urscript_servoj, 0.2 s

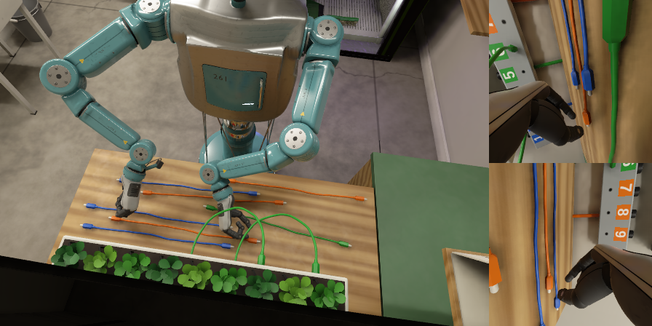R joints 87 47 -116 109 12 -75 57, 541 -312 60, 25 -65 -72, 94 34 1, 7, tips 15 31 124, 16 63 125, 7 43 74. L joints 79 0 -116 74 23 -99 59, 547 106 41, 19 82 -54, -97 22 -1, 8, tips 15 -31 124, 15 -63 125, 6 -44 74. Torso joints 304. Base. Camera 764 95 975, -44 -3 -90, -14 99 3
servoj([1.5202, 0.8232, -2.0216, 1.8969, 0.2092, -1.3031, 0.9950]) # right
rq_move(235) # right
set_thumb([0.015, 0.031, 0.124]) # right
set_index([0.016, 0.063, 0.125]) # right
set_middle([0.007, 0.043, 0.074]) # right
servoj([1.3840, -0.0046, -2.0225, 1.3000, 0.4013, -1.7274, 1.0366]) # left
rq_move(234) # left
set_thumb([0.015, -0.031, 0.124]) # left
set_index([0.015, -0.063, 0.125]) # left
set_middle([0.006, -0.044, 0.074]) # left
set_torso([0.304])
set_base([0.000, 0.000, 0.0000])

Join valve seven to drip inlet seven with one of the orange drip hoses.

servoj([1.5196, 0.7938, -2.0113, 1.8223, 0.2247, -1.2530, 0.9784]) # right
rq_move(234) # right
set_thumb([0.015, 0.030, 0.124]) # right
set_index([0.015, 0.063, 0.125]) # right
set_middle([0.007, 0.044, 0.073]) # right
servoj([1.3869, -0.0141, -2.0156, 1.2282, 0.3978, -1.6595, 1.0045]) # left
set_thumb([0.015, -0.030, 0.124]) # left
set_base([0.000, 0.000, -0.0001])
